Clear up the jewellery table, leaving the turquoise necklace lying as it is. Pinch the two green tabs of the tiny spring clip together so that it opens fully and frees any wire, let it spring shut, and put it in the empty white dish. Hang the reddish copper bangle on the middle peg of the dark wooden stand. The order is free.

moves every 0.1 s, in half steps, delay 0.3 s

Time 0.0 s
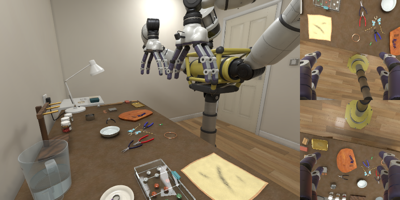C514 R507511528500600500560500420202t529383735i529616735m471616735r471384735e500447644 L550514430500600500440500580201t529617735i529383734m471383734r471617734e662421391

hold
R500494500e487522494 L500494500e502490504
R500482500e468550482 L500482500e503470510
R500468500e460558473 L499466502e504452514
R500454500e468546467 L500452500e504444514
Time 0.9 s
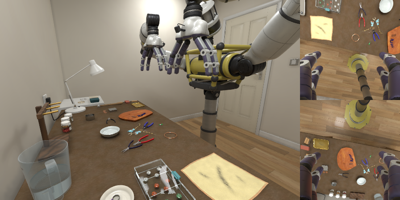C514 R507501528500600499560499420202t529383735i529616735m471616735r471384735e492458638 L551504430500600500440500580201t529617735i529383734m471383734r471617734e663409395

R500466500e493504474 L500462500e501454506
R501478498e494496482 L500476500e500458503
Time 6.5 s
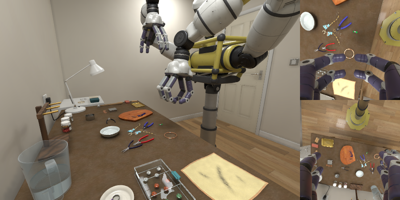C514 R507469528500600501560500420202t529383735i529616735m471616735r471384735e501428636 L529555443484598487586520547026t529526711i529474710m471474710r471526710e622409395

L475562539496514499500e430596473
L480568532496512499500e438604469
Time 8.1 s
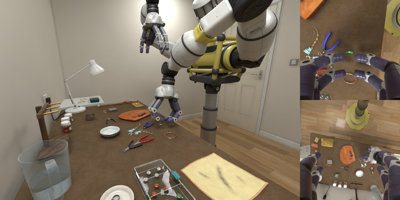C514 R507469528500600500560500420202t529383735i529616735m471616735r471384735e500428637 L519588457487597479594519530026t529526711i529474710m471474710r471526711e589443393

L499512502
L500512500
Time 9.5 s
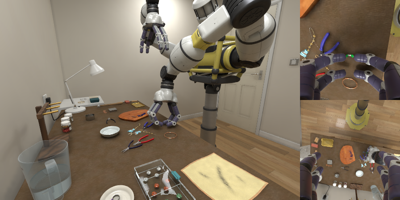C514 R507469528500600500560500420202t529383735i529616735m471616735r471384735e500428637 L518593457487597479594519530020t529522711i529476710m471476710r471524711e586448393

Li500501500m500501500r500499500
Lr500498500
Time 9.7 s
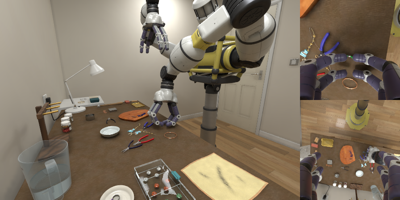C514 R507469528500600500560500420202t529383735i529616735m471616735r471384735e500428637 L518593457487597479594519530015t529520711i529479710m471479710r471521710e586448393

Li500501500m500501500
Li500501500m500501500
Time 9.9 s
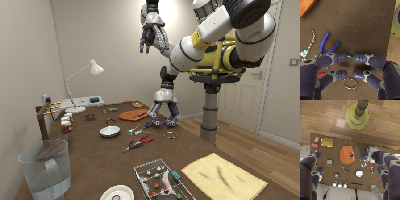C514 R507469528500600500560500420202t529383735i529616735m471616735r471384735e500428637 L518593457487597479594519530016t529521710i529479710m471479710r471520710e586448393

hold
Lt500499500i500501500m500501500
Lr500499500
Li500501500m500501500
hold
Li500501500m500501500
Lt500499501i500500501m500500501r500501501
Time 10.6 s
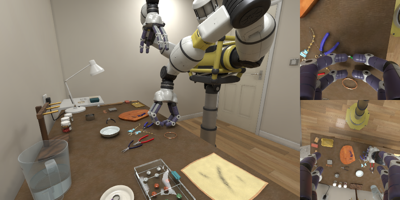C514 R507469528500600500560500420202t529383735i529616735m471616735r471384735e500428637 L518593457487597479594519530013t529520710i529481710m471481710r471518710e586448393

hold
L500498500t500495501i500504501m500504501r500496501
L500496500t500495500i500505500m500505500r500495500
L500494500t500495500i500505500m500505500r500495500
L498494499t500496500i500506500m500506500r500495500
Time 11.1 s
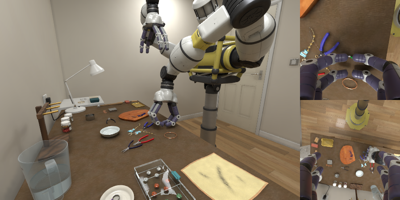C514 R507469528500600500560500420202t529383735i529616735m471616735r471384735e500428637 L518593457487597479594519530012t529519711i529481711m471481711r471519711e586448393

L498496499t500496500i500505500m500505500r500495500
L500498500t500496500i500504500m500504500r500495500
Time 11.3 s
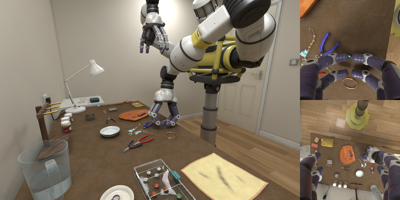C514 R507469528500600500560500420202t529383735i529616735m471616735r471384735e500428637 L518593457487597479594519530006t529516711i529484711m471484711r471516711e586448393

Lt500499499i500503498m500503498r500497498
Lt500498499i500504498m500504498r500496498
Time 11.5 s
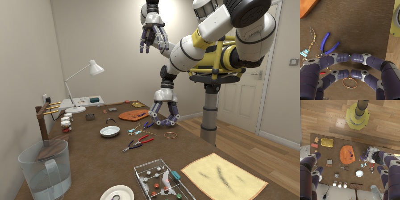C514 R507469528500600500560500420202t529383735i529616735m471616735r471384735e500428637 L518592457487597479594519530000t529513711i529488711m471488711r471513711e587448393

Li500505498m500505498
Lt500500499i500502498m500503498r500498498
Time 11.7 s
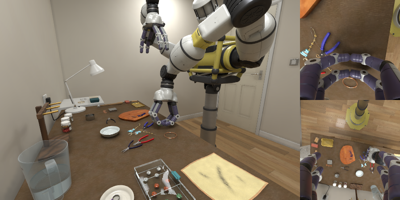C514 R507469528500600500560500420202t529383735i529616735m471616735r471384735e500428637 L518592457487597479594519530000t529511711i529489711m471489711r471511711e587448393

Lt500506499i500495499m500495499r500505499
Lt500512500i500487500m500487500r500512500
Lt500513501i500485500m500485500r500514500
Lt500509500
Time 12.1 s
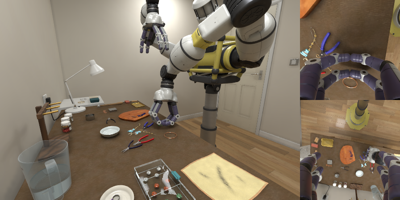C514 R507469528500600500560500420202t529383735i529616735m471616735r471384735e500428637 L518592457487597479594519530000t529512711i529489711m471489711r471511711e587448393

hold
hold
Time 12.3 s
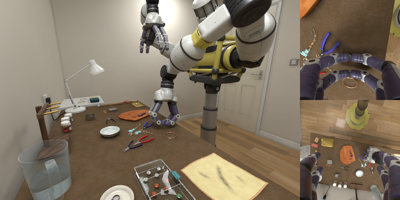C514 R507469528500600500560500420202t529383735i529616735m471616735r471384735e500428637 L518592457487597479594519530007t529517710i529485710m471485710r471515710e587448393

hold
hold
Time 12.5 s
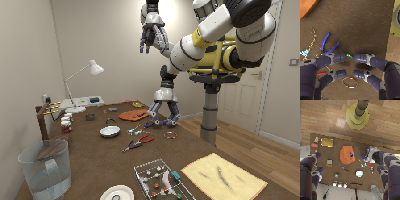C514 R507469528500600500560500420202t529383735i529616735m471616735r471384735e500428637 L518592457487597479594519530025t529526711i529475710m471475711r471525710e587448393

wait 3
L496502492507508501500e524514476
L493504487514516498500e545520456
L494508485517516498500e546524455
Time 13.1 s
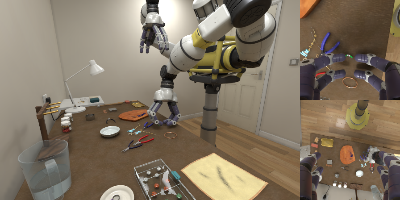C514 R507469528500600500560500420202t529383735i529616735m471616735r471384735e500428637 L518592457487597479594519530027t529526710i529474710m471474711r471526710e587448393

L496508489513512500500
L498508496507508501500
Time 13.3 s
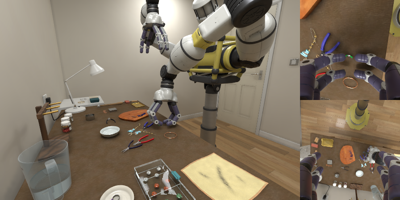C514 R507469528500600500560500420202t529383735i529616735m471616735r471384735e500428637 L518592456486597481594519528027t529526710i529474710m471474711r471526710e588448391

L500506497
L498504499
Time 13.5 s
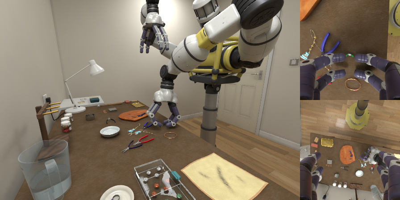C514 R507468527500600500560500420202t529383735i529616735m471616735r471384735e500428637 L517593455486599489596516522027t529526710i529474710m471474711r471526710e594452385

L500502500
hold
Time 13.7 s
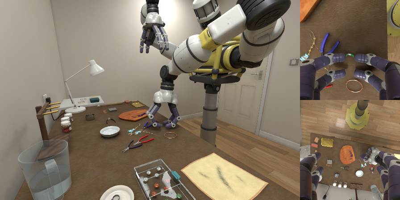C514 R507469528500600500560500420202t529383735i529616735m471616735r471384735e500428637 L517594455486599492597515519027t529526710i529474710m471474711r471526710e595453384

hold
hold
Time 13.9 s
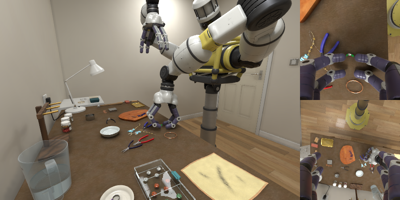C514 R507469528500600500560500420202t529383735i529616735m471616735r471384735e500428637 L516594454486599492597515519027t529526710i529474710m471474711r471526710e595453384

hold
L498502499
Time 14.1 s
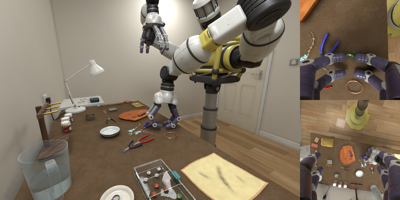C514 R507469528500600500560500420202t529383735i529616735m471616735r471384735e500428637 L517595454486599492597515520027t529526710i529474710m471474711r471526710e595453384

hold
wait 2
Lt500493500i500505500m500505500r500495500
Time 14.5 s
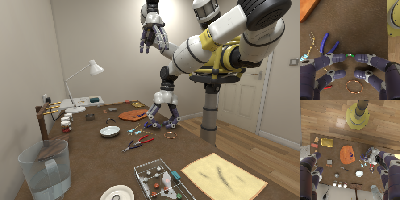C514 R507469528500600500560500420202t529383735i529616735m471616735r471384735e500428637 L516595454486599492597515520027t529526710i529474710m471474711r471526710e595453384

hold
Li500505500m500505500r500495500
Lt500501500i500501500m500501500r500499500
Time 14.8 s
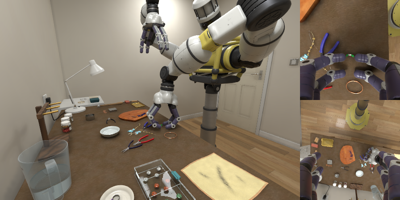C514 R507469528500600500560500420202t529383735i529616735m471616735r471384735e500428637 L516595454486599492597515520027t529526710i529474710m471474711r471526710e595453384

Li500502498m500500499
Lt500500499i500503498m500501499r500499499
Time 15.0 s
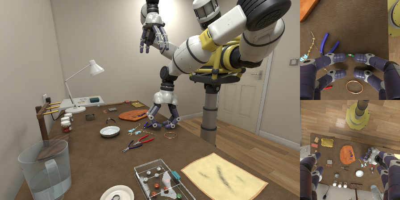C514 R507469528500600500560500420202t529383735i529616735m471616735r471384735e500428637 L516595454486599492597515520018t529521711i529477711m471478711r471522710e595453384

Li500502499
hold
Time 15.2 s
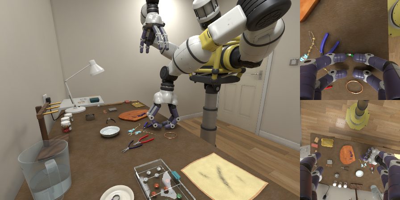C514 R507469528500600500560500420202t529383735i529616735m471616735r471384735e500428637 L516595454486599492597515520018t529521710i529477711m471479711r471521710e595453384

hold
L500496500t500496499i500505498m500503499r500497499
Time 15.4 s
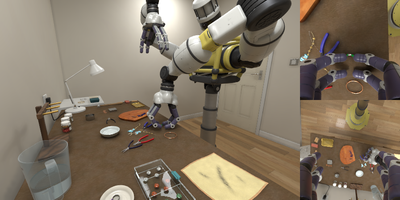C514 R507469528500600500560500420202t529383735i529616735m471616735r471384735e500428637 L516595454486599492597515520018t529522710i529478710m471479710r471521710e595453384

L500494500t500493497i500509495m500508496r500492496
L500494500t500491495i500514493m500512494r500488494
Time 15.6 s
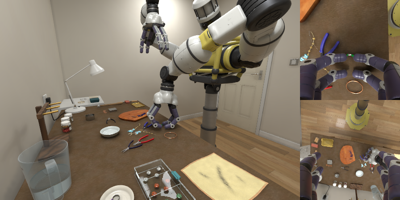C514 R507469528500600500560500420202t529383735i529616735m471616735r471384735e500428637 L516595454486599492597515520018t529522710i529478710m471479710r471520710e595453384

L502496501t500491495
Lt500490496i500515494m500507498r500494498
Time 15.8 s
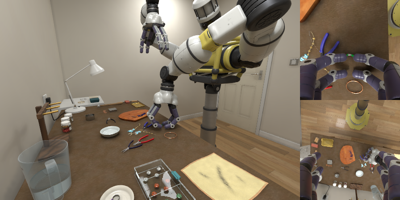C514 R507469528500600500560500420202t529383735i529616735m471616735r471384735e500428637 L516594454486599492597516520018t529522710i529478710m471481709r471519709e595452384

Lr500496499
Lt500490495
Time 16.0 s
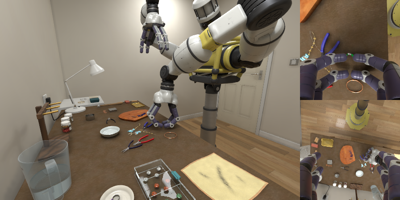C514 R507469528500600500560500420202t529383735i529616735m471616735r471384735e500428637 L516594454486599492597516520015t529520710i529480709m471488705r471511705e595452384

hold
Lt500493496i500511495m500503499r500497499
